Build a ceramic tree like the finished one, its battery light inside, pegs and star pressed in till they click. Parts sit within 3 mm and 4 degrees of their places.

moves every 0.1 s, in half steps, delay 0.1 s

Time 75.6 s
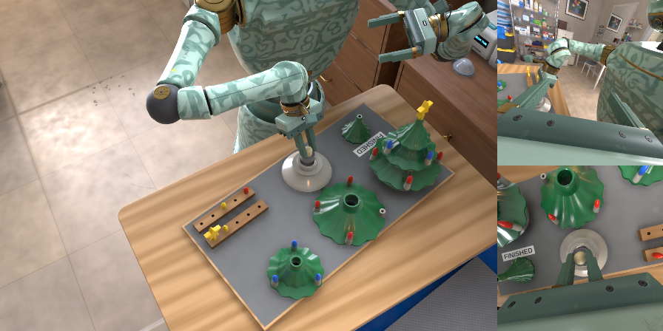C555 R522755435523593470419501442020e439707440 L563702479401516494493496600110e630749525

R499522502
R500518500
R500516500
hold
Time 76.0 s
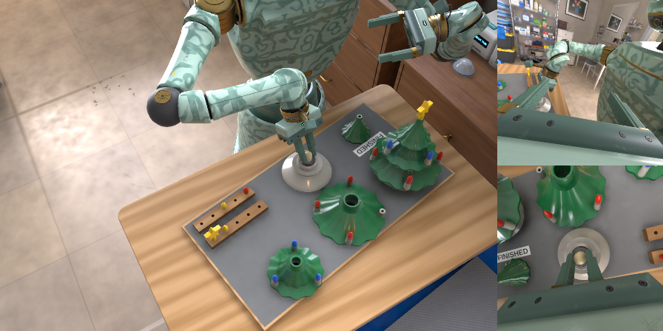C555 R523759435523592470419502442020e439710441 L563702479401516494493496600110e630749525

R499502502
hold
hold
R499500502500500500515
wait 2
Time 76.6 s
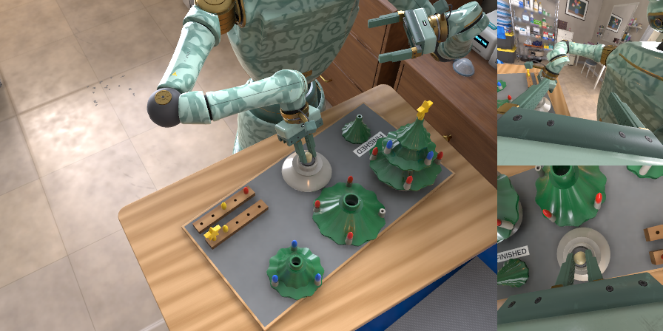C555 R522760435523592470419501442025e439711441 L563702479401516494493496600110e630749525

hold
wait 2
R500484500
R498466499500502500490
R492444498
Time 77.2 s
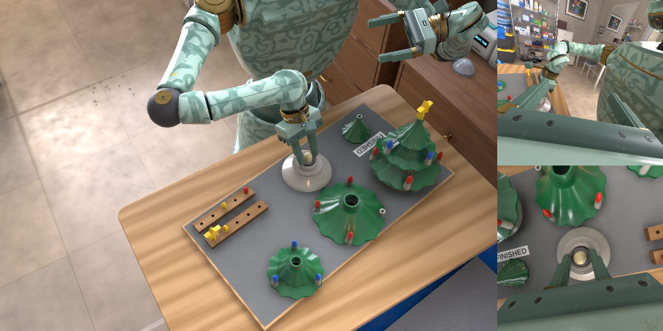C555 R523759435523592470419502442035e439710441 L563702479401516494493496600110e630749525

R480432492498504499500
R446452478498506499500
R410482465498506499500
R394504458498506499500
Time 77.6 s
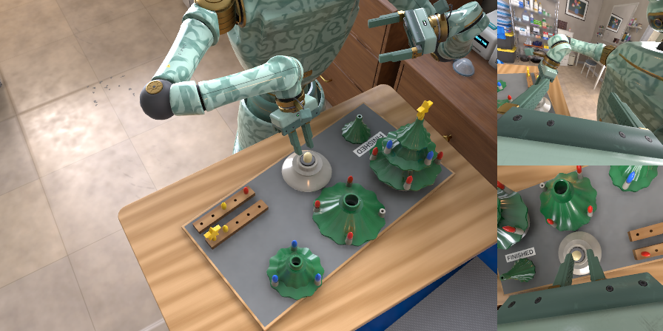C555 R517748433523592468417501444025e433704443 L563702479401516494493496600110e630749525

R392514455496506499500
R399530459498506499500
R409544462498508499500
R428550470498506501500
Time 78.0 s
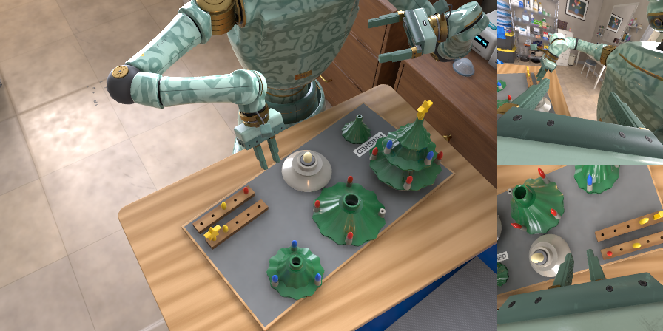C555 R495751423522591466415501448025e412705457 L563702479401516494493496600110e630749525

R444550477498504501500
R462538487498504499500
R475526492
R489512497
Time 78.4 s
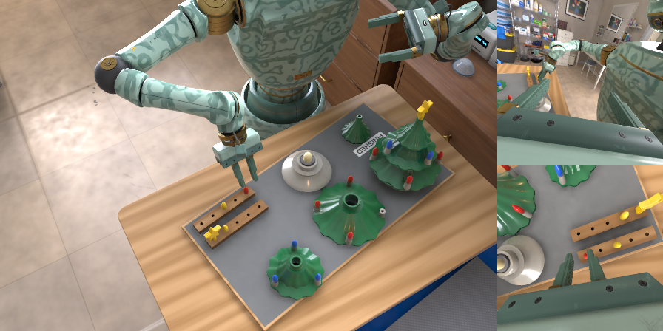C555 R483761418521591464413501451025e405706465 L563702479401516494493496600110e630749525

hold
hold
hold
hold
R502508501
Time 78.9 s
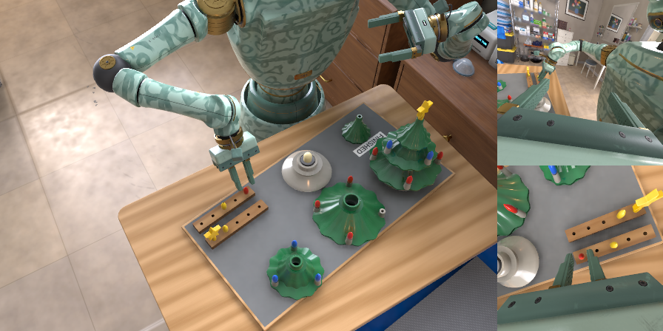C555 R481763418521591464413501452025e404706466 L563702479401516494493496600110e630749525

R502518501
R502528501
R500530500
R500526500
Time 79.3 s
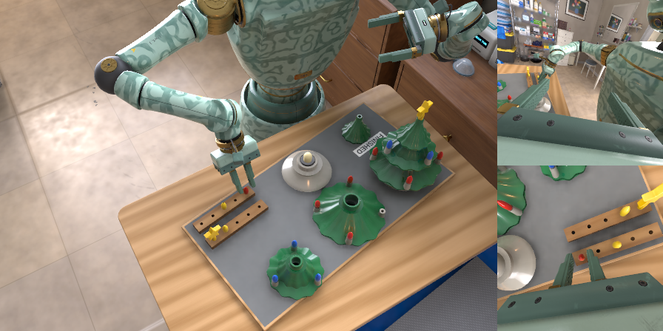C555 R482767417521591464413501452025e404707466 L563702479401516494493496600110e630749525

R499518502
R499510502
hold
hold
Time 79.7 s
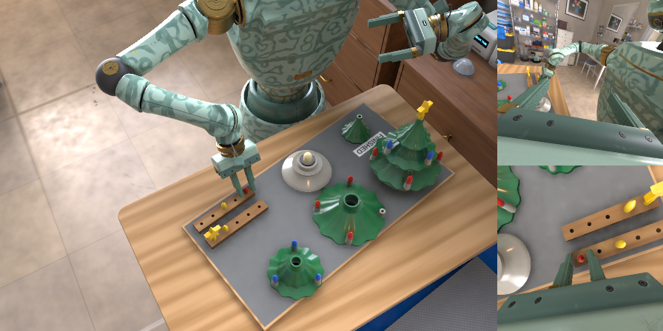C555 R481771418521591463413501452025e405708466 L563702479401516494493496600110e630749525

R500498500500500500474
hold
hold
R499498502
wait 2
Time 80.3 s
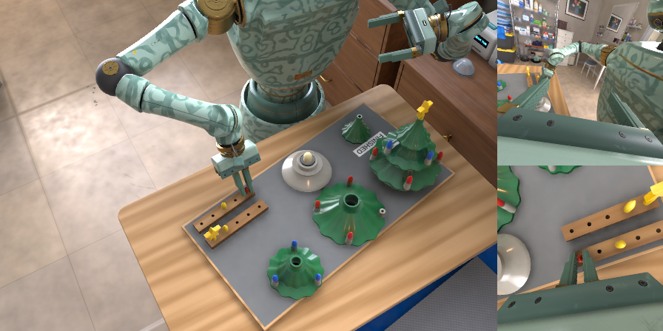C555 R481771418521591464413501452011e405708466 L563702479401516494493496600110e630749525

hold
R500486500
R502470501
R513458498500498500500
R531450495500496500500e518488476
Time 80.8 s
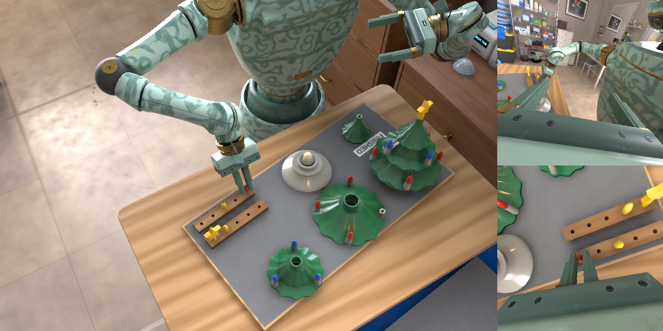C555 R482768418521591464413501452011e405708466 L563702479401516494493496600110e630749525

R555444490500490500500
R578440484500484500500
R591442482500482500500
R598446481498482499500
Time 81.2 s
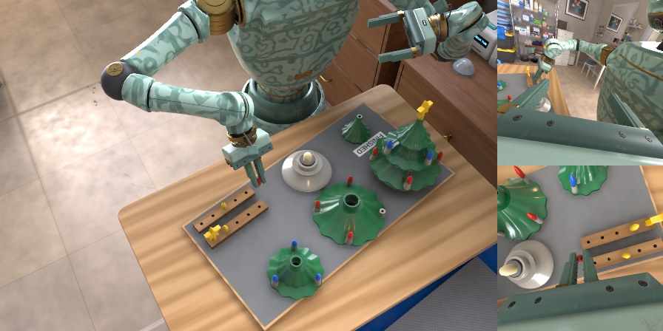C555 R493756415524591465416501446011e411706458 L563702479401516494493496600110e630749525

R602458481498482499500
R607470478500480500500
R609484479500480500500
R611492479498482499500
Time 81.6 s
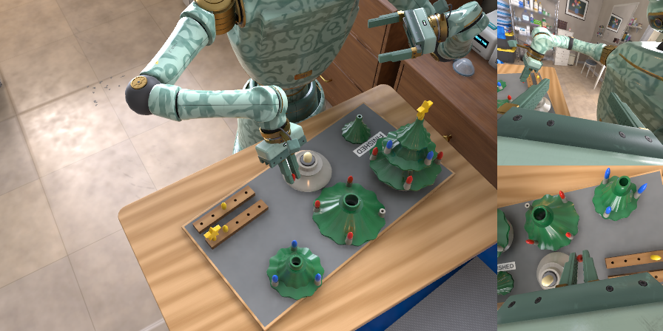C555 R514748411528591469424501434011e429705445 L563702479401516494493496600110e630749525

R609498479498482499500
R609498477498482499500
R609500477498482499500
R609504479498482499500
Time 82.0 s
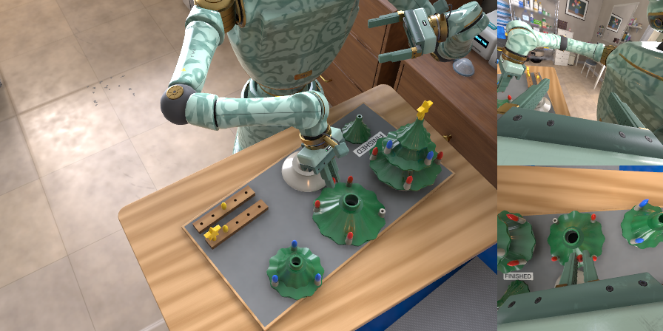C555 R535747407531591473433501426011e451705437 L563702479401516494493496600110e630749525

R602520481499482498500
R589540483499482498500
R558556486499484498500
R530562492498488499500
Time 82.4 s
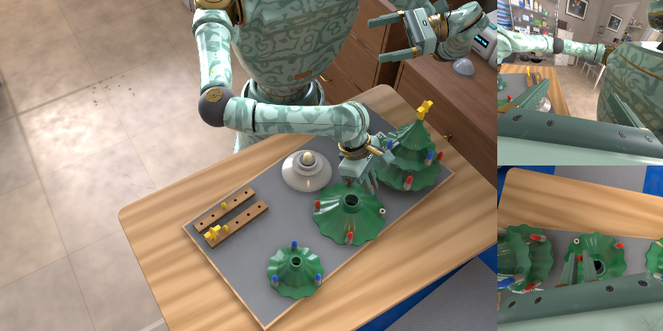C555 R559751402535591478445501417011e472707436 L563702479401516494493496600110e630749525

R509552497498492499500
R502536501498494499500
R499518502
hold
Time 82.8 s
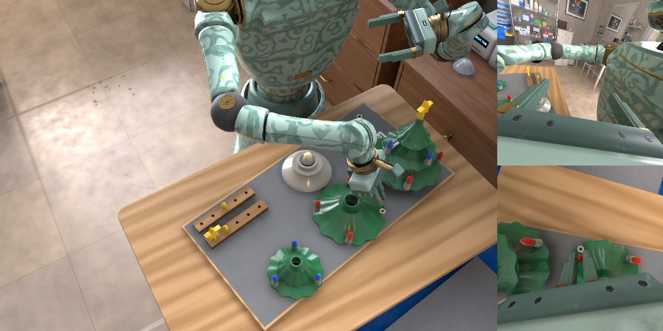C555 R564761401537591480451501413011e476712437 L563702479401516494493496600110e630749525

hold
hold
hold
R508502494
R516506488
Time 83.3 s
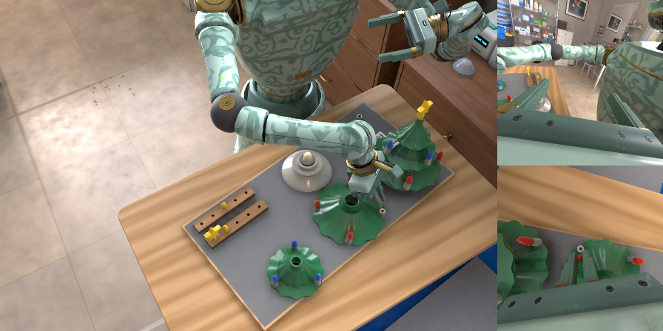C555 R564762401537591480451500413011e476713437 L563702479401516494493496600110e630749525

R518512489501500498500
R512516493
R505520497500500500500
R502520499
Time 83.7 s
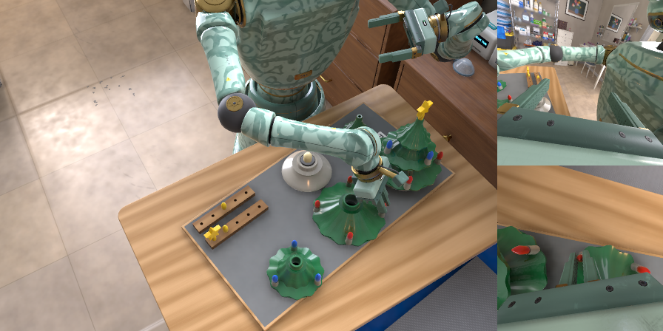C555 R567765399538591480451501413011e480714438 L563702479401516494493496600110e630749525

R500520500
R498520501
R498520499
hold
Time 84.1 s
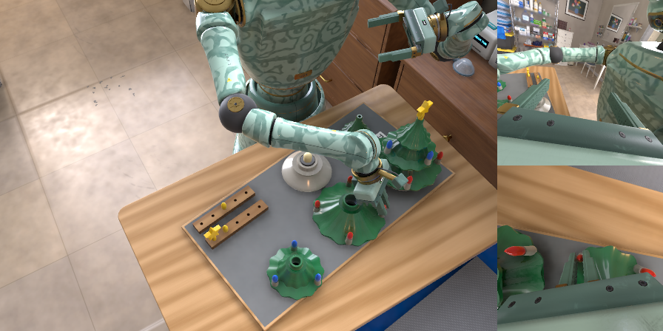C555 R567768399538590480451501413012e480716438 L563702479401516494493496600110e630749525

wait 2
R498506501
R498502501
R498500501
R498500501502500501512
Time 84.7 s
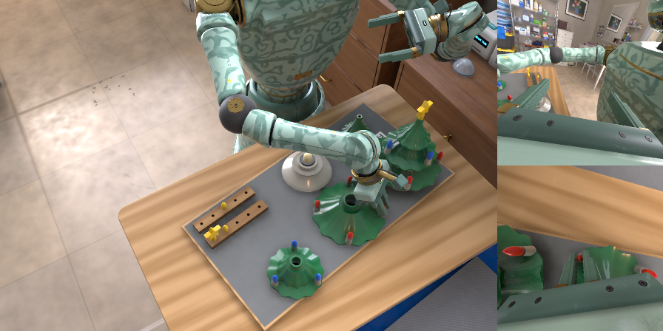C555 R567768399538590480451501413012e480716438 L563702479401516494493496600110e630749525

hold
hold
hold
hold
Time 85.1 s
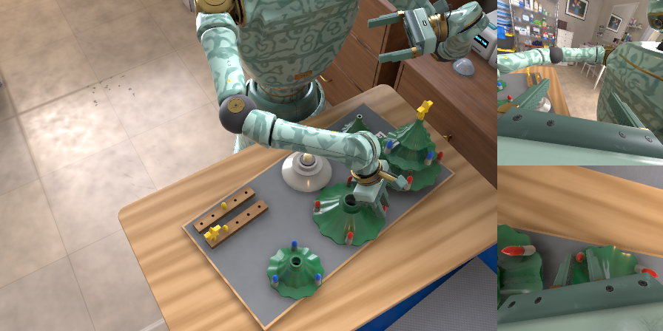C555 R567768399538591481451502413024e480716438 L563702479401516494493496600110e630749525

R500498500
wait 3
R499486502
R498470501498502499538
R493450502500506500500
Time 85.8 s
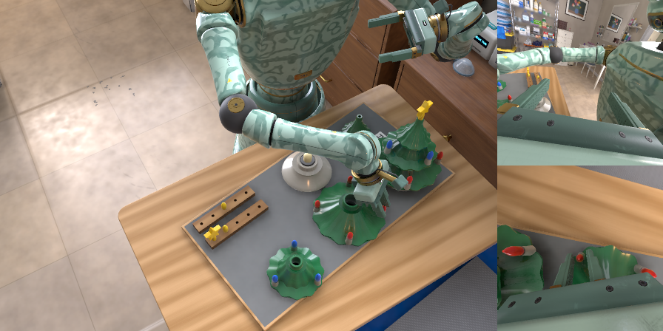C555 R567767399538591481451502413024e480715438 L563702479401516494493496600110e630749525

R485440502500512500500
R472438504500524500500
R457444506499532502500
R443464508501534502500
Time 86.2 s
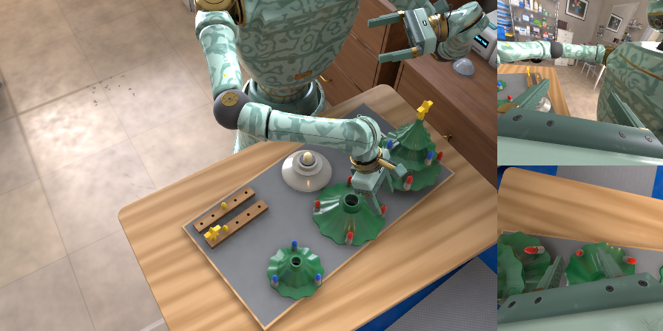C555 R564756399536591477443501418062e477709437 L563702479401516494493496600110e630749525

R436486510502534501500
R441506509502530501500
R452516508502526501500
R467516507502518501500
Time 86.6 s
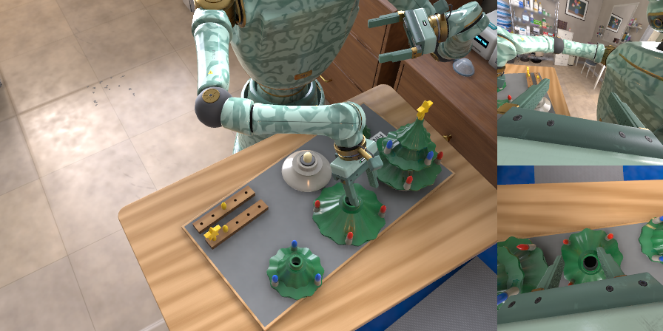C555 R551752401528591469425501434062e466706435 L563702479401516494493496600110e630749525

R480510504500510500500
R491506503499504502500
R496502501499502502500
hold
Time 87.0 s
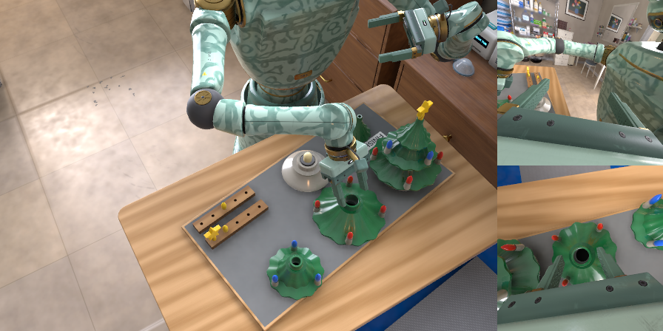C555 R547754402525591467419501441062e463707436 L563702479401516494493496600110e630749525

hold
hold
R502506501
R502514501
R499524502
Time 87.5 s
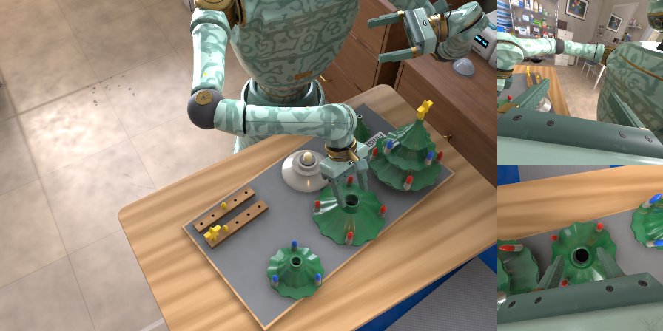C555 R547755401524591467419501442062e463707436 L563702479401516494493496600110e630749525

R499528502
R500524500
R500516500
hold
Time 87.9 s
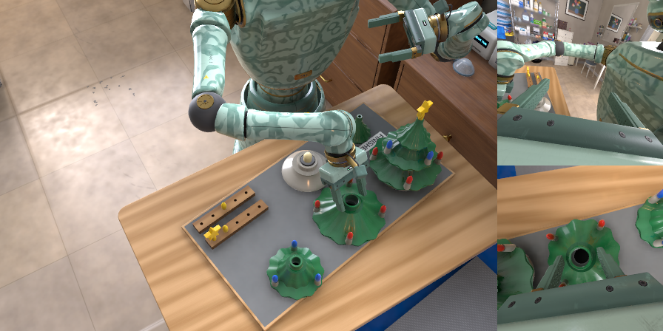C555 R547761401524591467419501442062e463710436 L563702479401516494493496600110e630749525

hold
hold
R499498502500500500460
R499498502500500500460
R500498500500500500460
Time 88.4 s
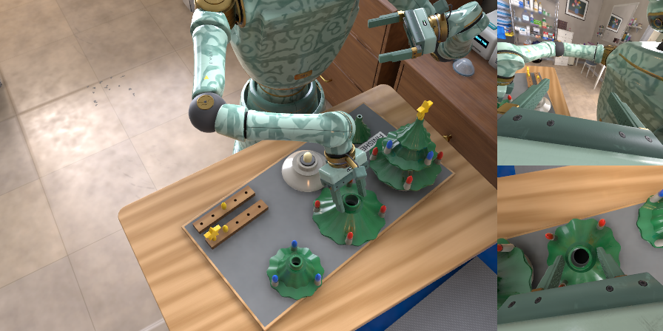C555 R547761402524591467419501442060e463711436 L563702479401516494493496600110e630749525

R500500500500500500490
R500500500500500500490
R500498500500500500490
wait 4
R500486500
R499470504
